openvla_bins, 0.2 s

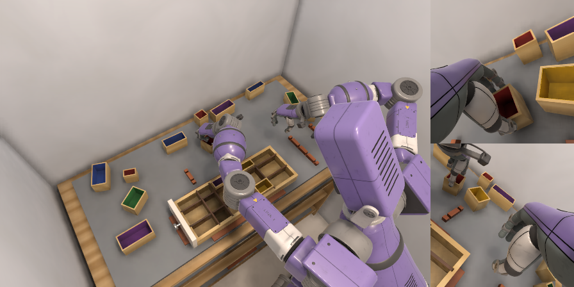R 271 -67 1180, 0 58 81, -69 -59 43, 42, tips 12 23 124, 21 79 125, 4 80 125, -10 40 66. L -24 -14 1277, 0 58 81, 83 45 -33, 55, tips 15 -14 126, 26 -84 126, 3 -85 126, -10 -40 66. Base. Camera 1104, 0 -58 -81

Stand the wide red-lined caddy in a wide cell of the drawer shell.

128 128 128 128 128 128 111 128 128 128 128 128 128 128 128 128 128 128 128 128 128 128 128 128 128 109 128 128 128 128 128 128 128 128 128 128 128 128 128 128 128
